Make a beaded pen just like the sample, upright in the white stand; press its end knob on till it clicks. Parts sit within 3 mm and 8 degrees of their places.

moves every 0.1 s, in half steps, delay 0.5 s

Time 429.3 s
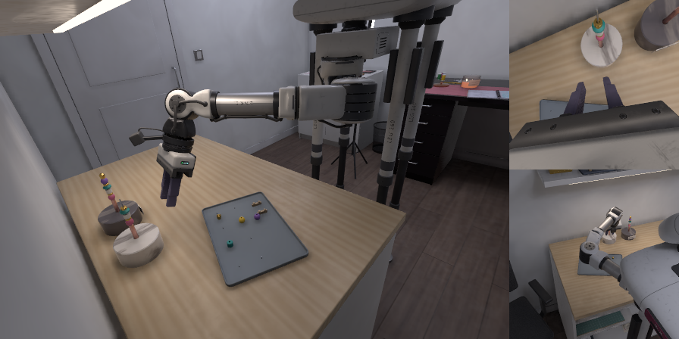C528 R446585372468591475440500580034e554534381

R607542523503488499500
R603540524503488497500
R583532520502490496500
R557524515501494498500
R530514506
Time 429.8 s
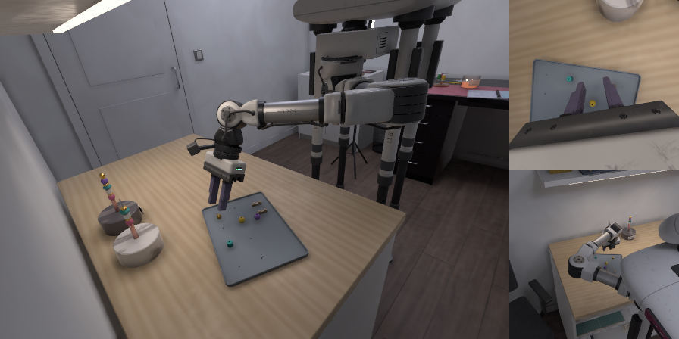C528 R476597380471592473431500573034e579537379

hold
hold
hold
hold
R499516502
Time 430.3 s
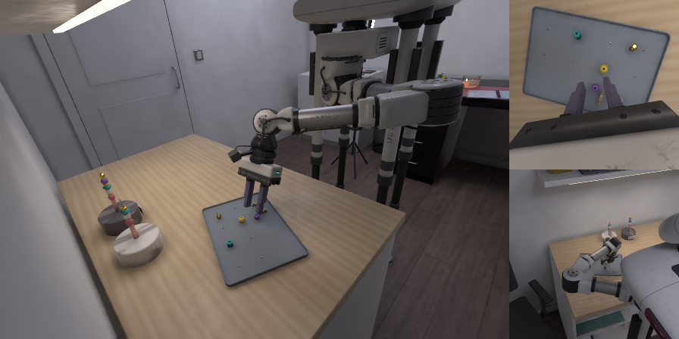C528 R492603383473592472427500568034e595540382

R497534501
R497540501
R500532500
R502518501
hold
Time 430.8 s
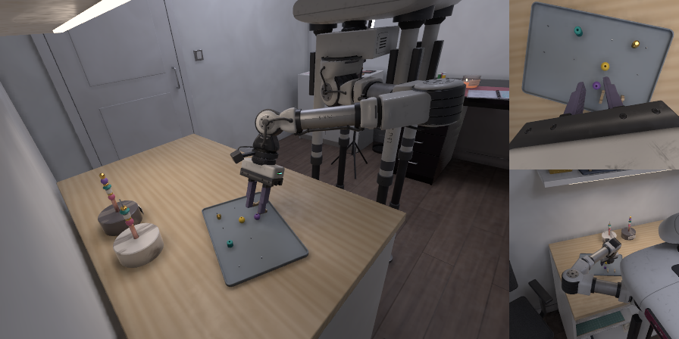C528 R492604383474592472427500568034e595540382

hold
R500500500500500500467
hold
hold
hold
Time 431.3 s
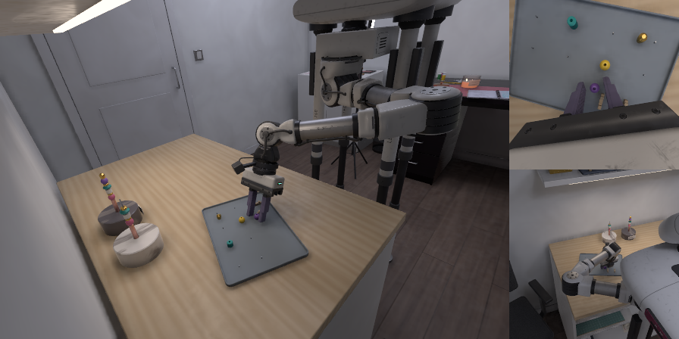C528 R491610384474592472427500568034e594544381

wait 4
R498476499
R492450499
R470430494
R446426488500502500500
R427430482500504500500
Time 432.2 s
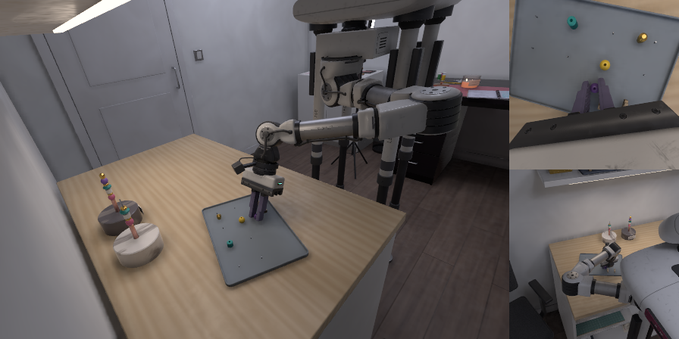C528 R491610384474592472427500568016e594544381

R416438482500506500500
R411444480500506500500
R411446480499506502500
R411444480499504502500
R411444480499504502500
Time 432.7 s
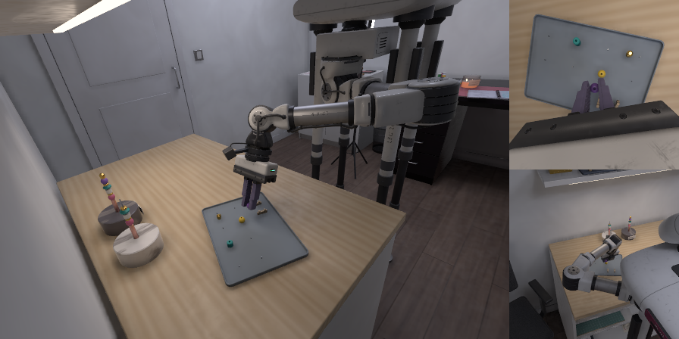C528 R484596382474592472428500569016e585536380

R409446479499506502500
R409450479499506502500
R407456478497506501500
R405462479
R401474478499506502500
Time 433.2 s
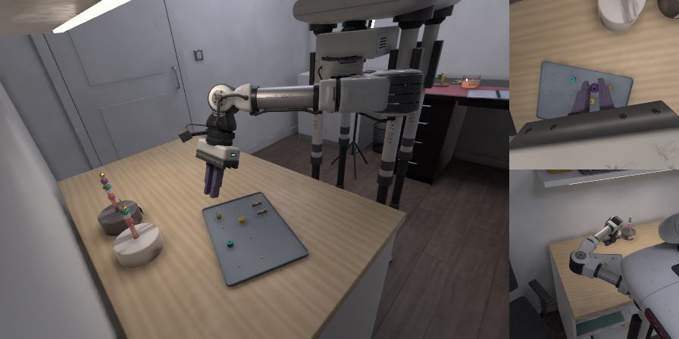C528 R461582376473593474431500572016e564530380

R403484477499506502500
R418496479
R439500485497504501500
R467502491
R489502495
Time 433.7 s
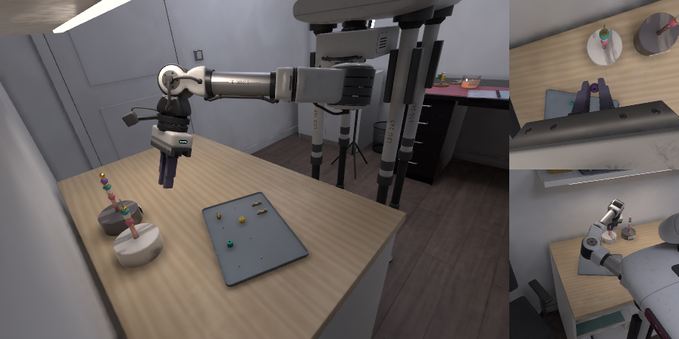C528 R437571370472593475434500576016e541527386

hold
hold
R488500486
R480500476
R479502478
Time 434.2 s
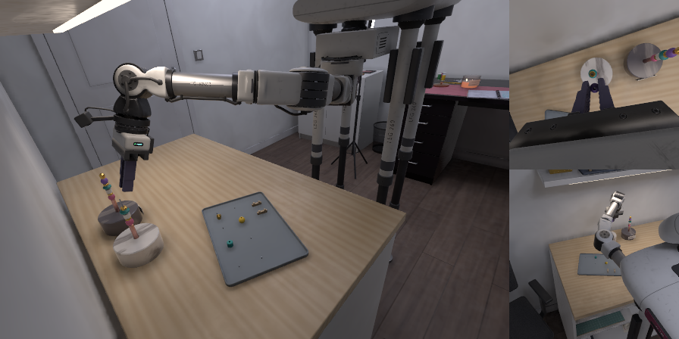C528 R421570366470592476437500578016e527528392

R485504485
R492506492
R497510497
R500512500
R500514500
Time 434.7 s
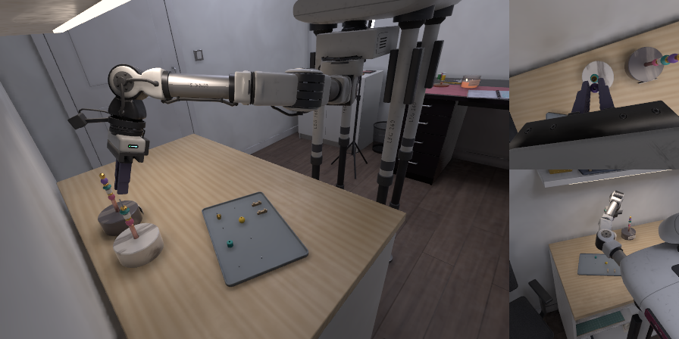C528 R419570363470592476437500578016e523529394

R499516502
R499518502
R499520502
R499520502
R499512502
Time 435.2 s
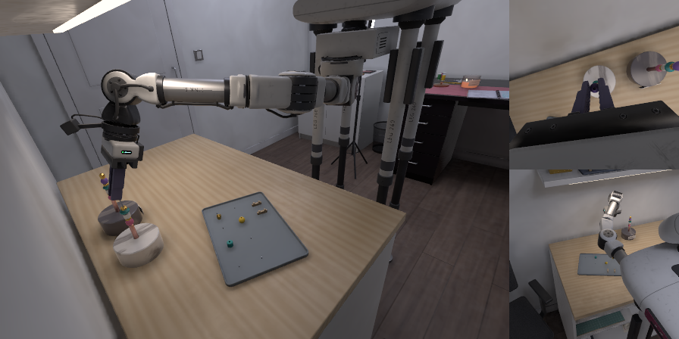C528 R417572362470592476437500578016e522530395

hold
hold
R500500500500500500517
hold
hold
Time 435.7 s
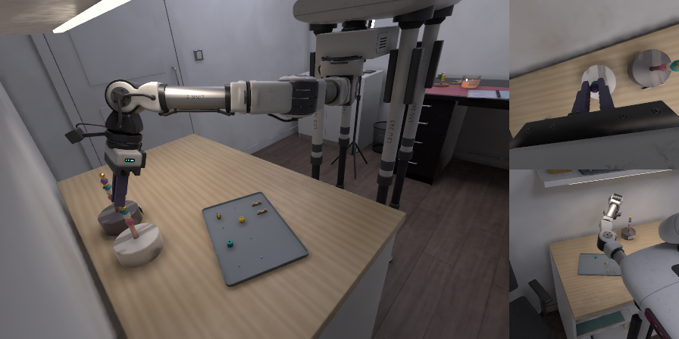C528 R417577362470592476437500578016e522532394

hold
hold
hold
hold
hold
hold
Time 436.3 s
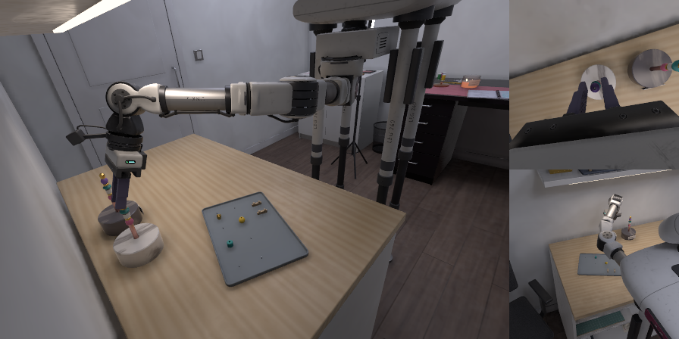C528 R417577362470592476437500578033e522532394

R516498513
R535498525
R554506536
R567518541
R575534542
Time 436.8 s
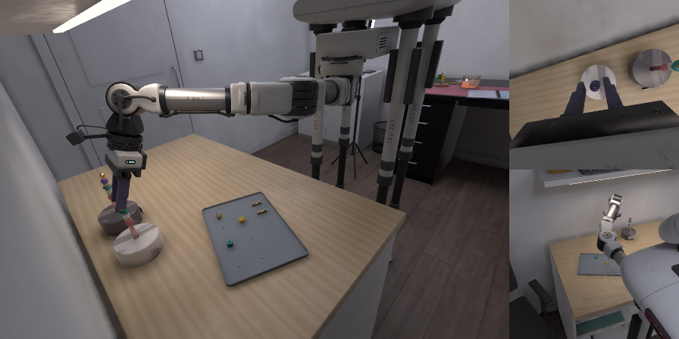C528 R417577362470592476437500578033e522532394

R580546538501502498497
R580554536
R579554535500502500500
R578554537e574524479
R578554537500502500500
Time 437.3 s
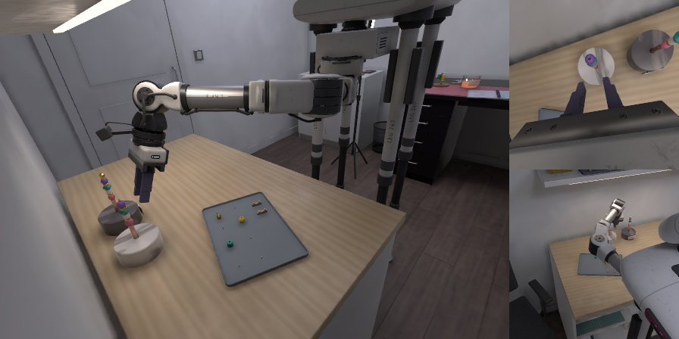C528 R431580372469592475437500578033e538531386

R577554534
R573550533
R558538527500502500500
R540526519
R520514509
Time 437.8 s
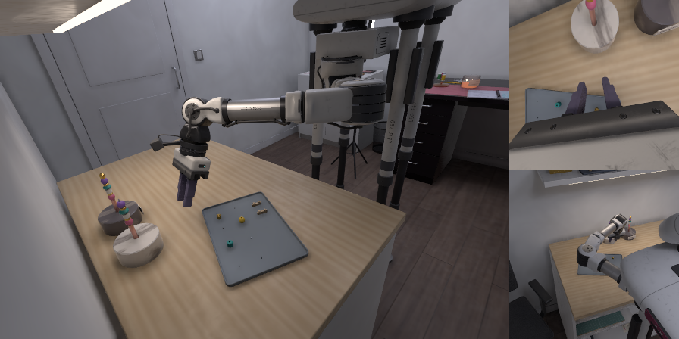C528 R451593381468592475439500579030e558536380

hold
hold
hold
hold
R500520500
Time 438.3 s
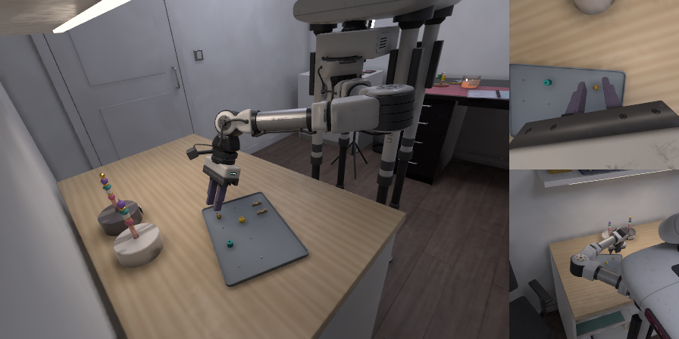C528 R464601387468591475440500580030e569539379

R500538500
R500544500
R501532498
R501520498
hold
R500500500
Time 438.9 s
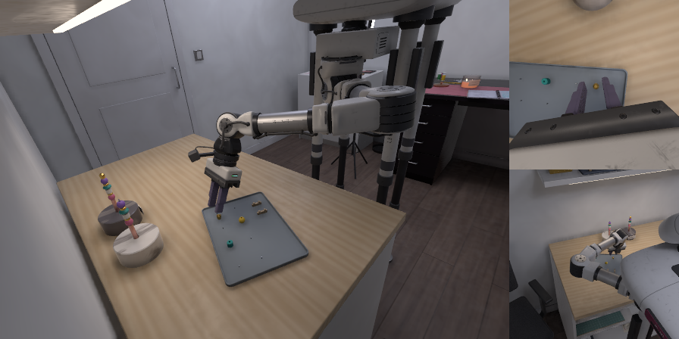C528 R464605388468592475440500580030e569541379

R500498500500500500470
hold
R500500500
hold
hold
